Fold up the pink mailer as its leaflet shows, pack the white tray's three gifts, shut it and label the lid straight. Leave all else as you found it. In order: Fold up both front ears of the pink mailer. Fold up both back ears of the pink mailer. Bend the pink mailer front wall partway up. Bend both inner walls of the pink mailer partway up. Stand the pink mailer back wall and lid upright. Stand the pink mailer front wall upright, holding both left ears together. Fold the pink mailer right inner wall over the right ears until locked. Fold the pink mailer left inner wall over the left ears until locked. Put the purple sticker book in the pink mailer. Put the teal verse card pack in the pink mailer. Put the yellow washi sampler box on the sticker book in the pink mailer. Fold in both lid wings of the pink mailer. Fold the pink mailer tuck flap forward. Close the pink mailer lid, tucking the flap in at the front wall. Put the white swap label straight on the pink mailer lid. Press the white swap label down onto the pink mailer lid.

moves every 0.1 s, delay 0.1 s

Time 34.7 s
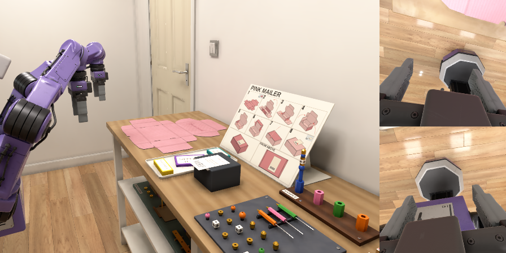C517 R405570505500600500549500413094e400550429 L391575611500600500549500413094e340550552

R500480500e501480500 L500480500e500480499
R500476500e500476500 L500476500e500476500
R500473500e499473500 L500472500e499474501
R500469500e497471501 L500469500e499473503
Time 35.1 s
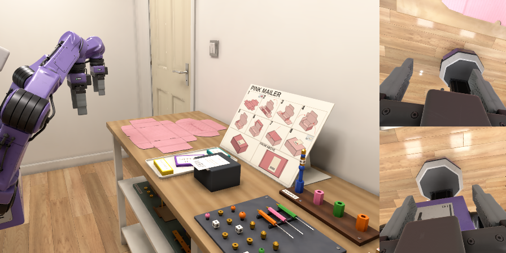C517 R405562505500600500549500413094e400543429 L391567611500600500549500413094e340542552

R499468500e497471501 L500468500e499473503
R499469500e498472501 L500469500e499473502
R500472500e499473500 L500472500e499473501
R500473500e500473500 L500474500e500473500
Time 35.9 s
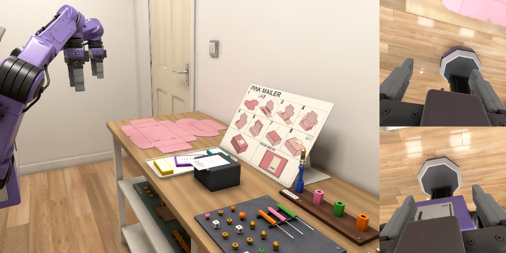C517 R405543505500600500549500413094e399524429 L391548611500600500549500413094e339524553

R500473500e500473499 L500473500e500473499
R500472499e500473500 L500472500e500473500
R500473499e500473499 L500473500e500473500
R500474500e501474499 L500474500e500473499
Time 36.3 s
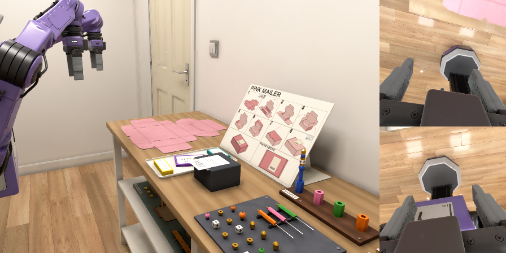C517 R405533505500600500549500413094e399515429 L391538611500600500549500413094e339515553

R500473500e500473500 L500473500e500473500
R500473500e500473500 L500473500e500473499
R499473500e500473500 L499473500e500473499
R499473500e500473500 L499472500e499473500
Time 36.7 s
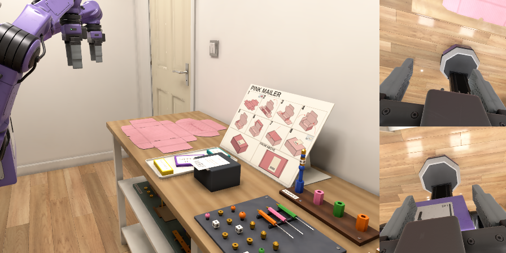C517 R405524505500600500549500413094e399506429 L391529611500600500549500413094e339506553

R500473500e500473500 L500473500e499473500
R500473500e500473500 L500473500e500473500
R500473500e500473500 L500473500e500473500
R500473500e500473500 L500473500e500473500
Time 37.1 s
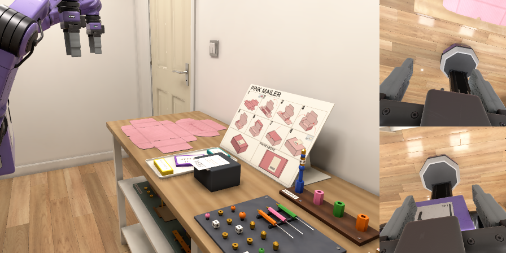C517 R405515505500600500549500413094e399497429 L391520611500600500549500413094e339497553

R500472500e500473500 L500472500e500473500
R500473500e501473500 L500474500e500473499
R500473500e500473500 L500473500e500473500
R500473500e500473500 L500473500e500473500
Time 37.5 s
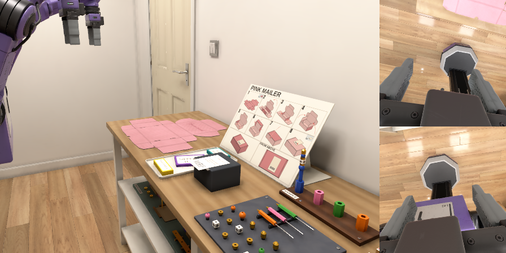C517 R405507505500600500549500413094e399490429 L391512611500600500549500413094e339490553

R500473500e500473500 L500472500e500473500
R500473500e500473500 L500473500e500473500
R500474500e501473499 L500474500e500473499
R500473500e500473499 L500474499e500473499
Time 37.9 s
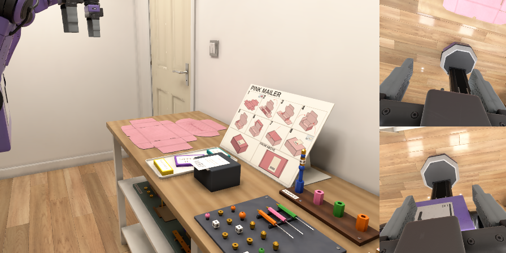C517 R405497505500600500549500413094e399478429 L391502611500600500549500413094e339478553

R500473500e500473500 L500473499e500473500
R500473500e500474500 L500473500e500473500
R499474500e500473500 L500473500e500473500
R499473500e500473500 L499473500e500473500
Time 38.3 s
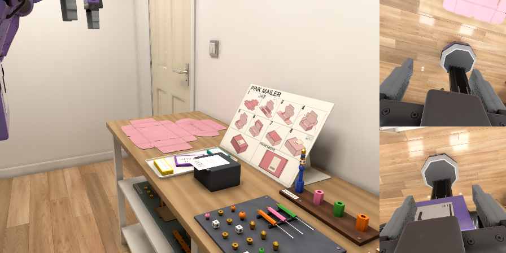C517 R405488505500600500549500413094e399469429 L391493611500600500549500413094e339469553

R500473500e500473500 L499473500e500473500
R500474499e501474499 L500474500e500473499
R500477499e503475498 L500477500e501473498
R500481500e504477498 L500481500e502475496
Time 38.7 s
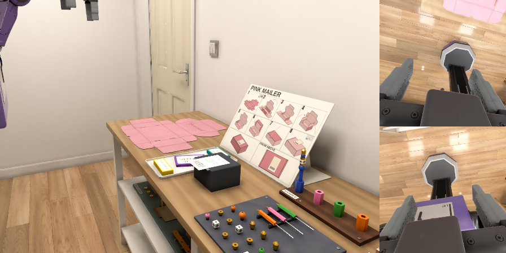C517 R405479505500600500549500413094e400460429 L391484611500600500549500413094e339460552

R500485500e503482499 L500485500e501480497
R500489500e502488500 L500489500e501487498
L500493500
hold
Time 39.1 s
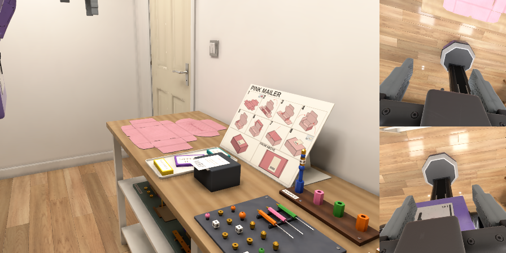C517 R405475505500600500549500413094e401456429 L391480611500600500549500413094e340455551

hold
hold
R500499500
B504500501
B515500502
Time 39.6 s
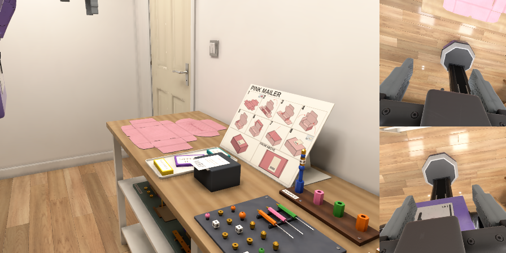C517 R405475505500600500549500413094e401455429 L391480611500600500549500413094e340455552

B529500504
B541500506
B551500508
B558501509
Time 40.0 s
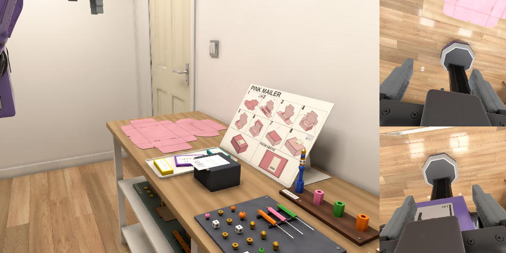C517 R415475512501600500550500413094e416455438 L400480618501600500550500413094e353455560

L502501501 B562501510
B563501508
B560500507
B554500507
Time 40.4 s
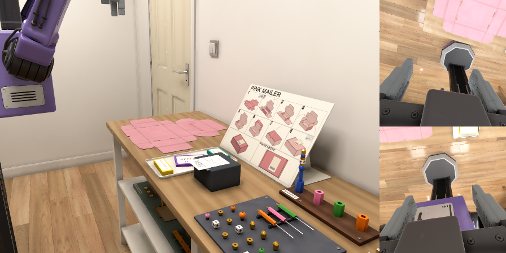C517 R436475527500600500552500415094e434455450 L418480632500600500552500415094e369455571

B545500507
B535500506
B522500503
hold
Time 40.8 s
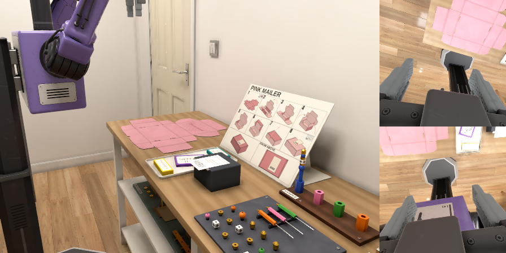C517 R454476540500600500553500416094e454455464 L435481645500600500554500416094e386455583

hold
hold
hold
hold
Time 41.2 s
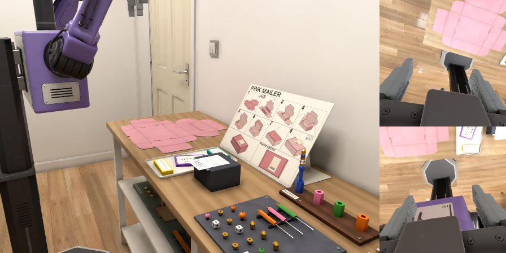C517 R453475539500600500554500416094e454455464 L433480644500600500554500416094e386455583

hold
hold
hold
hold
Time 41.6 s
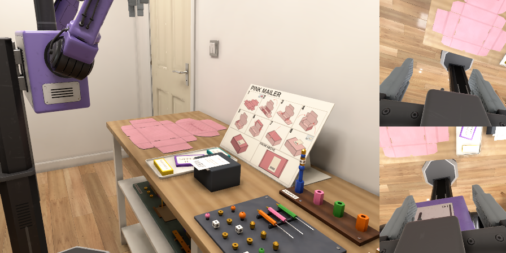C517 R454475540500600500554500416094e454455464 L434480645500600500554500416094e386455583

hold
hold
hold
hold
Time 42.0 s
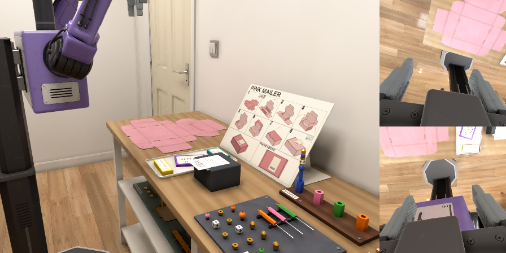C517 R454475540500600500554500416094e454455464 L434480645500600500554500416094e386455583

R500527501500501500460 L495526497500501500460
R500554501500501500460e528520491 L490551495500501500460e501498469
R502576502500502500460e536529489 L486572494501501500460e494494467
R503581502500502500460e536531492 L485577494501502500460e484490478
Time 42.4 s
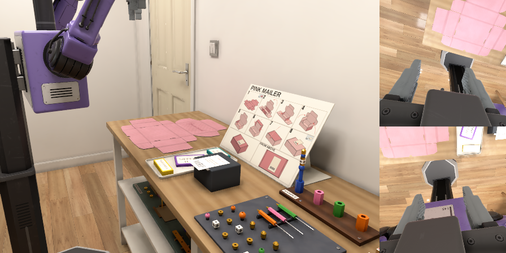C517 R454486540500600500553499415041e461460461 L432490644500600499553499415045e386454575

R502582503500502500460e533531495 L485579493501503501460e478489490
R500582504500502500500e530530498 L483579493501503501484e482491497
R500582504500502500500e527530501 L483579493e486494503
R501582503500502500500e525530504 L484579493501502500500
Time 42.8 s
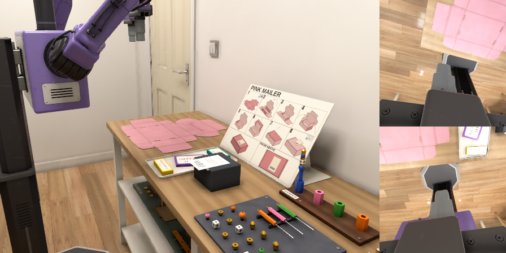C517 R455510541500600499551499414000e469468460 L428514642500600500551500414000e381451573

R502582502500502500500e523531508 L486579492501502500500
R502582503500502500500e523533511 L486579493501502500500
R502582503500502500500e521533513 L486579493501502500500
R501582503500502499500e519534517 L485578493501502500500
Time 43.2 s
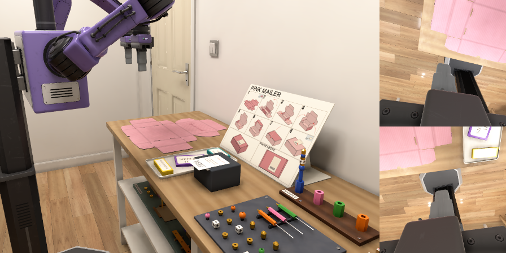C517 R455542542500600498548498412000e479481464 L422544639499600501549501413000e383453576

R501582503500502499500e517534518 L484578494501502500500
R501582503e516538520 L484578493501502500500
R502582503500502500500e515541520 L485579493501502500500
R502582503500502500500e513543521 L486578493501502500500
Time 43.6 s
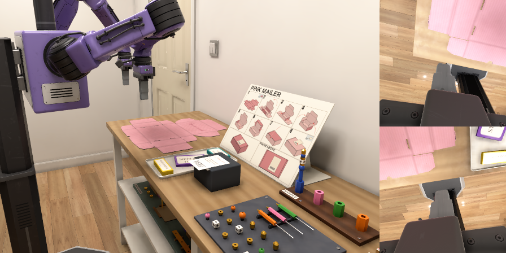C517 R455569543501600498547498412000e485494470 L417571637499600502546502411000e391458584

R504581504e510543522 L488577495
R506578505500502499500e507543522 L493575497500501500500
R511573507e505542518 L501570502500501500500
R516564508e502540516 L509562505
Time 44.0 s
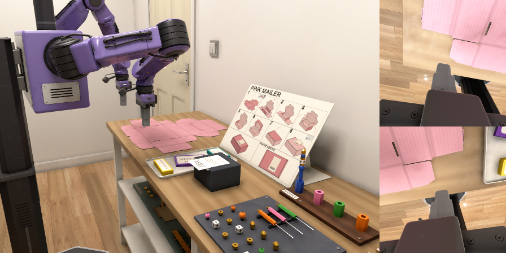C517 R456596545501600497545497411000e488508478 L413597636499600502545502411000e399470599

R514544506e501527509 L510542505
R510523503e500513505 L507522503
hold
hold
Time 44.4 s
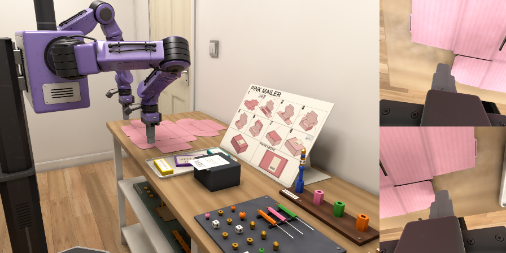C517 R460611547501600497544497410000e488515480 L416611637498600502544502410000e403479605

hold
hold
hold
hold
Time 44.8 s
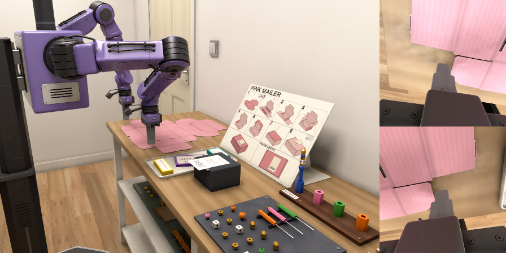C517 R461611547501600498544497410000e488515480 L416611637499600502544502410000e403479605

R500499500 L500499500
hold
L501499500
hold
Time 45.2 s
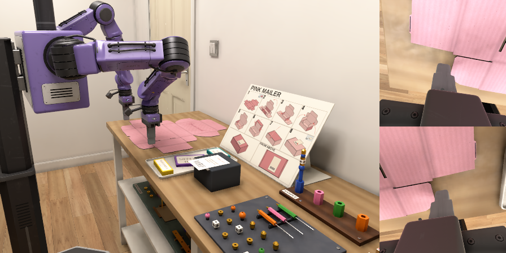C517 R461610547501600498544497410000e488515480 L416610637499600502544502410000e403479605

hold
hold
R500500500
R500506501 L500506499
R499516502 L500517498
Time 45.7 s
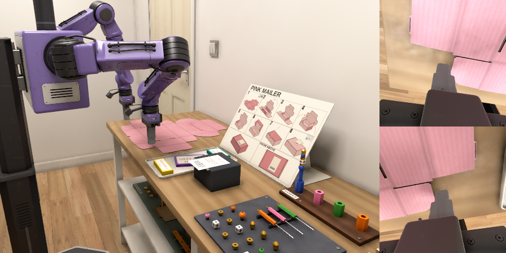C517 R461611547501600498544497410000e488515480 L416610637499600502544502410000e403479605

R499522502 L500523497
R499520503 L500521497
R499514503 L502514497501500500500
R498507504e499508504 L502506495
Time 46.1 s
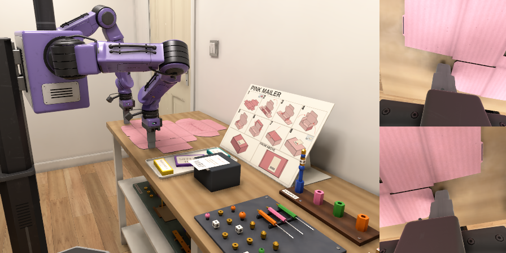C517 R460617548501600497544497410000e488519483 L417617636499600502544502410000e405484608

R497502505 L502502494
R496500507 L503501492
R496499507 L503499493
R498497505 L503497495
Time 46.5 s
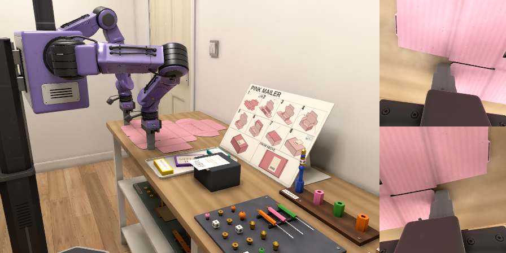C517 R460618549501600497544497410000e487520485 L417618635499600503544504410000e406484606

R498493505 L503493495
R498488505 L503489495
R496484506 L503485493
R495481508 L503482491
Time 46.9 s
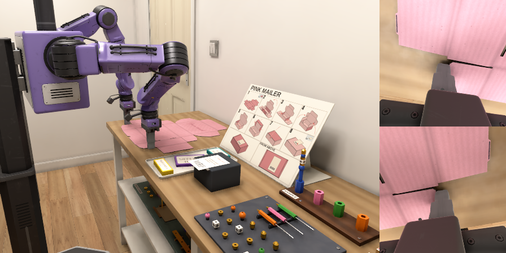C517 R460616549502600496544496410000e487518485 L418615635498600504544505410000e406482604

R494479511 L505481489
R493477514e499492503 L506480486
R495481509e500494499 L504484491
R501490497 L498492503
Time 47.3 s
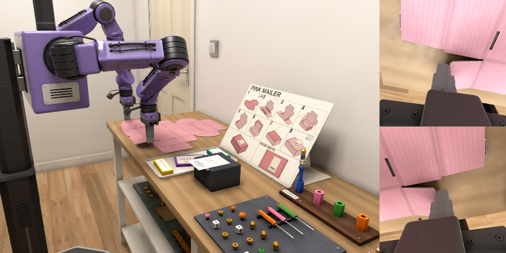C517 R458608552502600496544496410000e487514486 L419608632498600504544505411000e405476598

R506508488502500501500 L494509512497500499500
R508529485503500502500 L493528516497500498500
R504534491503500502500e502522490 L495534509497500498500e498519528
R500524500e500518499 L500524500e502518517
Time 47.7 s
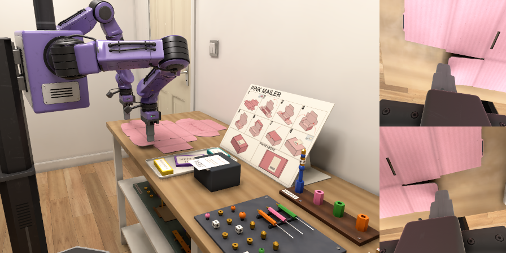C517 R460612548500600499544499410000e488517482 L417612635499600501544501410000e403481607

R496504508 L504505493e502503500
R495487510 L505487489
R494479511 L505478487
R492475515 L507475484
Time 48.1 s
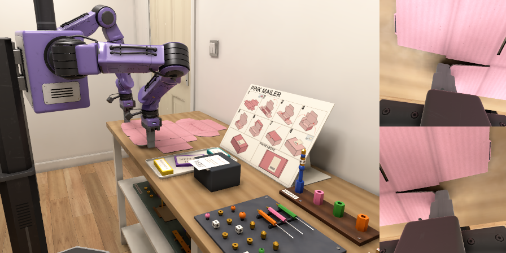C517 R459614550500600499544500410000e488517483 L418614634500600501544501410000e404480605

R490477519 L509478481
R489480522 L511481478
R488484525e495494518 L512485475
R487489526e494499521 L513490473
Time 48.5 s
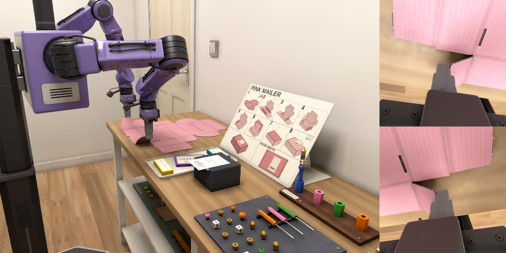C517 R456606556500600500544500410000e486513488 L421606628500600501544501410000e404474597

R487492527501500501500e493503522 L514493474498500500500
R486496529503500501500 L514496471497500499500
R484502529505500502500 L514502470496500498500
R485507528506500502500 L513507472495500497500
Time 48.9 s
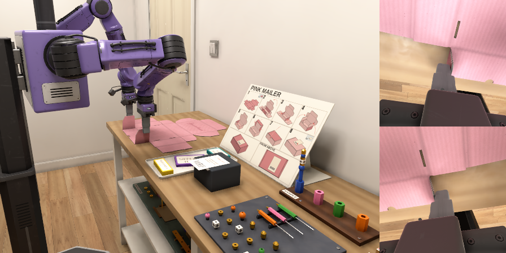C517 R452604565499600501544501410000e484514496 L425604619500600499544499410000e405472591

R487513525506500503500e495515514 L513513475494500497500
R489518522506500503500 L512518478494500497500
R491521518 L509521482495500498500
R494522514503500501500e495520508 L507522486
